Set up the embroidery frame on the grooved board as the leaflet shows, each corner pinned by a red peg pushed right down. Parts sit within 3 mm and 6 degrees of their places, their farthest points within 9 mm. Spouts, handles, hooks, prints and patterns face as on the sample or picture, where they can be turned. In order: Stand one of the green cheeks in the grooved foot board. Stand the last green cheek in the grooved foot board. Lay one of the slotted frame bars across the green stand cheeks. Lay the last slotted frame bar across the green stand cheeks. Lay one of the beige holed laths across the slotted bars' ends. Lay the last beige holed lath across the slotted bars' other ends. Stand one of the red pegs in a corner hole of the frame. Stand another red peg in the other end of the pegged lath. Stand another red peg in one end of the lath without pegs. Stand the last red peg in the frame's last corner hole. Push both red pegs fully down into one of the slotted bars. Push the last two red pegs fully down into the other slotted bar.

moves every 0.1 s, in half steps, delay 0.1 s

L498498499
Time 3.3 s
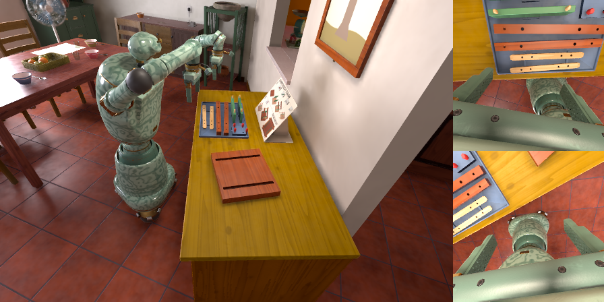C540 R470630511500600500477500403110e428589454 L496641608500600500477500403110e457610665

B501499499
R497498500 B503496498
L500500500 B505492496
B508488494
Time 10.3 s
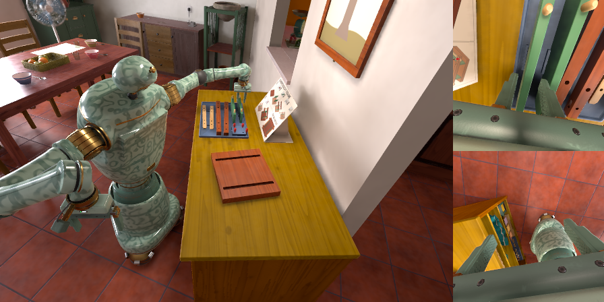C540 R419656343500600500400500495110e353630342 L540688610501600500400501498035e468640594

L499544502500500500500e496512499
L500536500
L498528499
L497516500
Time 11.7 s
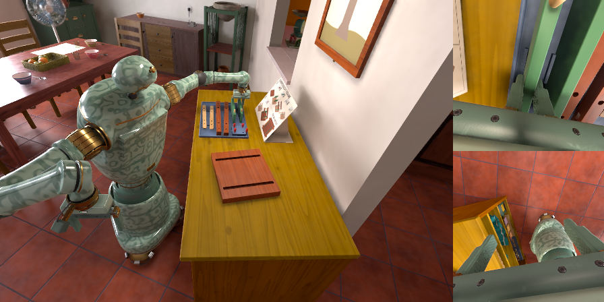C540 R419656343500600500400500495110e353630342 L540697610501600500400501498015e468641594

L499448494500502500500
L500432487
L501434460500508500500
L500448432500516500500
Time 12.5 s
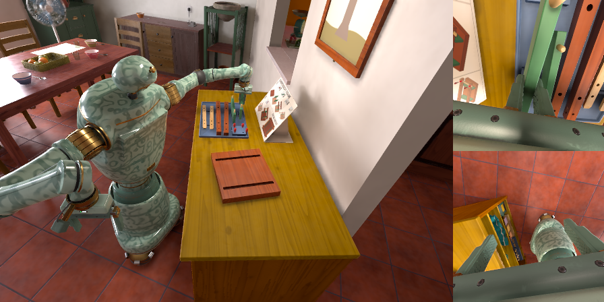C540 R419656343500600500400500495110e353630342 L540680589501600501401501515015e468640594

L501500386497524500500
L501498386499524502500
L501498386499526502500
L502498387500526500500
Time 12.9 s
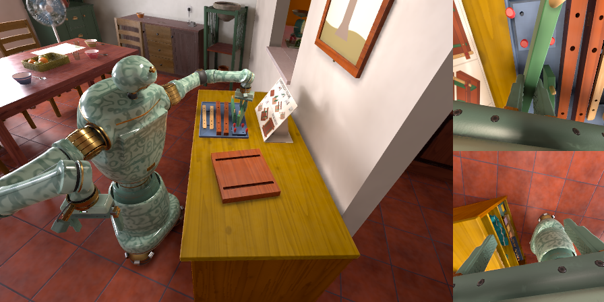C540 R419656343500600500400500495110e353630342 L540680565501600501405500532015e474637591

L501498389498526499500
L501498386497526500500
L502498387497524500500
L501498389500524500500e556474458
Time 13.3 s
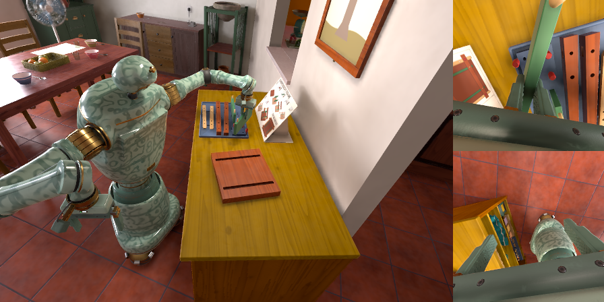C540 R419656343500600500400500495110e353630342 L540680542501600500413500549015e484633585

L501498389500524500500e556468452
L501498389498526499500
L502498387497526500500
L503498390499524502500
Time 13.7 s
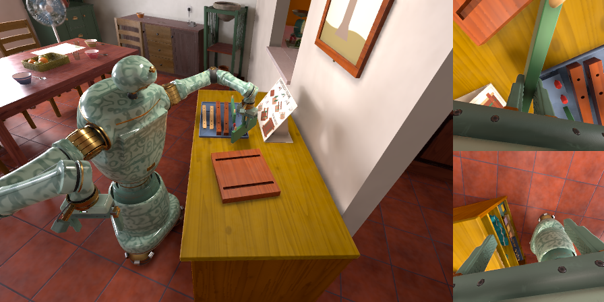C540 R419656343500600500400500495110e353630342 L541680519501600500423501564015e495627573

L503496390500524500500
L503498390498526499500
L503496390498526499500
L502498387498524499500e542484408
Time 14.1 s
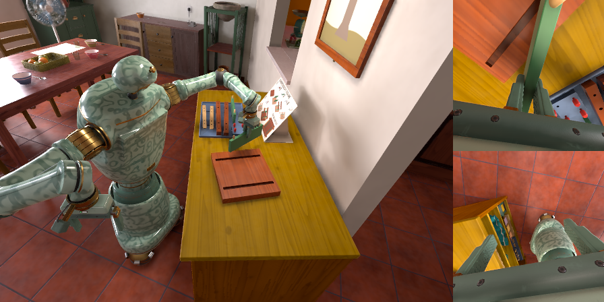C540 R419656343500600500400500495110e353630342 L541679493500600500438500578015e506624557

L504498388498524499500e536486406
L503498390498524499500
L503496390500524500500
L504496388500526500500
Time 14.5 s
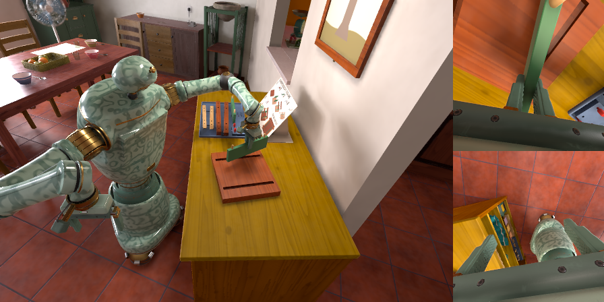C540 R419656343500600500400500495110e353630342 L541679472500600500450500587015e512622536

L502498387498526499500
L503498390498524499500
L504498391498524499500
L504502394498524499500
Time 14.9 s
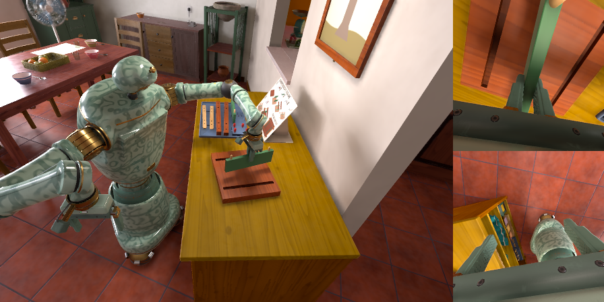C540 R419656343500600500400500495110e353630342 L542679449500600500467500594015e514624513

L503518416498518499500
L502534446498512499500
L503538474e494520469
L502532491498502499500
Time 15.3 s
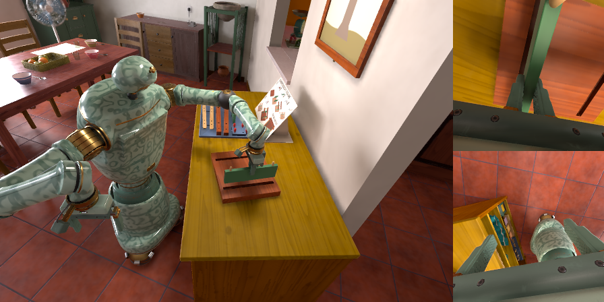C540 R419656343500600500400500495110e353630342 L542684433499600500478500598015e511628499

L501516498
hold
hold
hold
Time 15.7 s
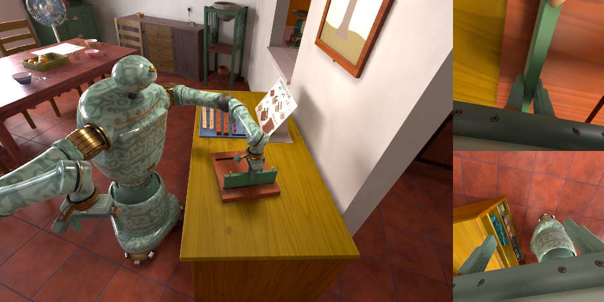C540 R419656343500600500400500495110e353630342 L542688433500600499479501598015e511630499

hold
L499498502
L499500502
L498506503501500498500
L496508502
L497510500
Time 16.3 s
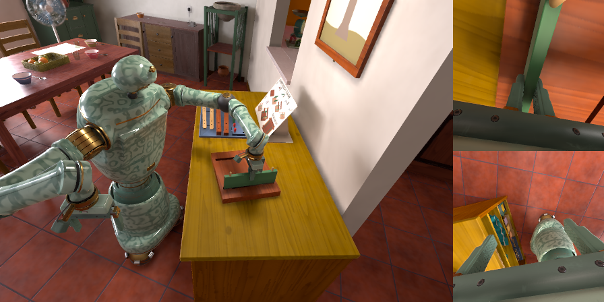C540 R419656343500600500400500495110e353630342 L542689433501600500478500598015e511630499

L497510500
L499510502
L499510502
L499510502
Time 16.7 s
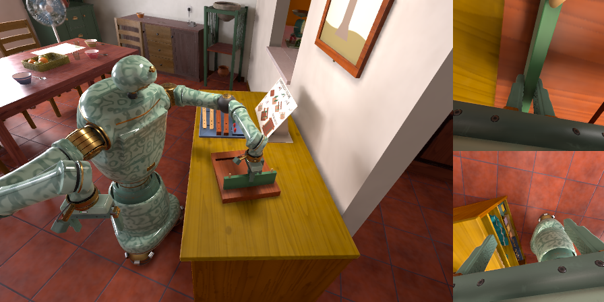C540 R419656343500600500400500495110e353630342 L542691433501600500479500598015e511631499

L499514502
L499516502
L500518503
L500522503
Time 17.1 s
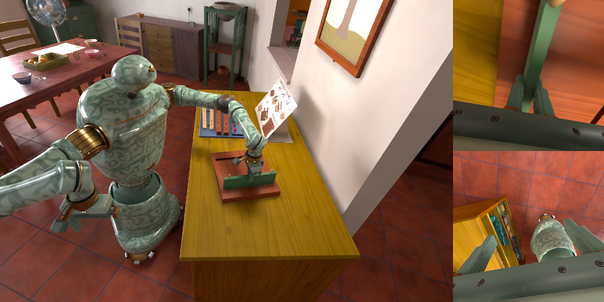C540 R419656343500600500400500495110e353630342 L542692433501600499479501598015e511632499

L500524503
L500524503503500502500
L500524503
L500526503502500501500
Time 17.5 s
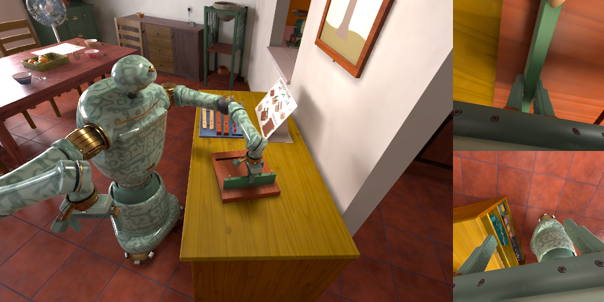C540 R419656343500600500400500495110e353630342 L542694433500600500478500598015e511633498

L500532503
L500536503
L499542504503500502500
L502502501502500501500
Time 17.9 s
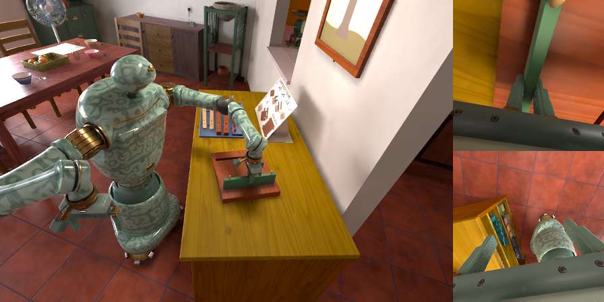C540 R418656343500600500400500495110e353630342 L542694433500600500478501598015e511634498

hold
R503498500
hold
hold
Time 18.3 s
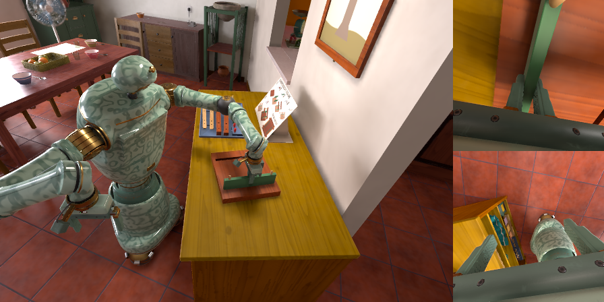C540 R419656343500600500400500495110e353630342 L542694433500600500478500598015e511633498

hold
L500498500
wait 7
L499498502500500500515
hold
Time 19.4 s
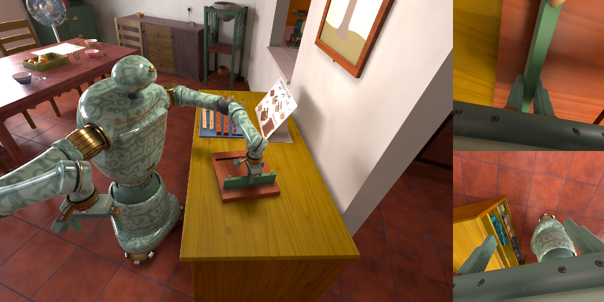C540 R419656343500600500400500495110e353630342 L542694433500600500478500598030e511633498

hold
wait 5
L497488500
L498474503
L498450506
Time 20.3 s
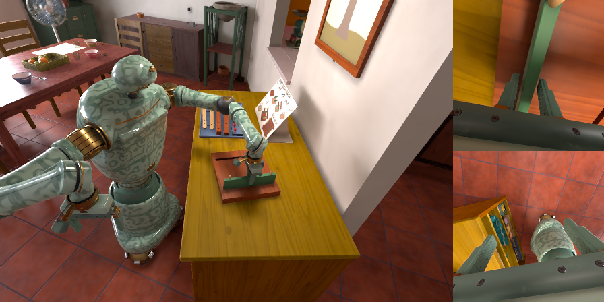C540 R419656343500600500400500495110e353630342 L542692433500600500478500598030e511632499

L499434512502498501500
L496436538502492501500
L494452566500486500500
L493474593500480500500
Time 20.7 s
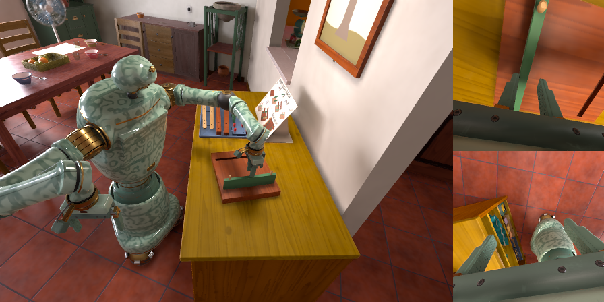C540 R419657343500600501400500495110e353630342 L541680438500600501475499597030e513625507

L490488607499476502500
L488496613500474503500e500484617
L487496614502474501500e492484611
L487496614502474501500e484488607
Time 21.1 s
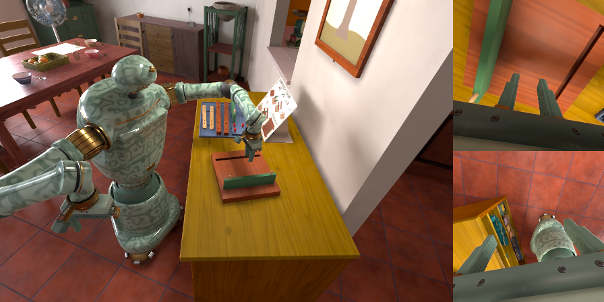C540 R419656343500600501400500495110e353630342 L540677460500600500459500591030e513621531

L488496613502474501503
L489496614502472501500
L489496614502474501500
L489496614500474500500
